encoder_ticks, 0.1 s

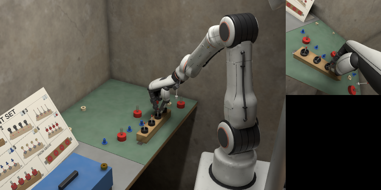R joints 57 8 128 56 34 -106, 428 -351 87, 5 -1 -100, 97 -24 5, 0, tips 22 51 177, 24 71 178, 9 64 89, -14 61 80, -31 59 72. Torso joints 568. Base. Camera 115 1012 959, 24 -84 -49, -96 -27 -1
2696,2134,3501,2688,2434,839,0,22,51,177,24,71,178,9,64,89,-14,61,80,-31,59,72,568,0,0,2048

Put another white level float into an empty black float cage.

2696,2138,3503,2701,2430,827,0,22,51,177,24,72,178,9,64,89,-15,61,79,-30,59,73,568,0,0,2048
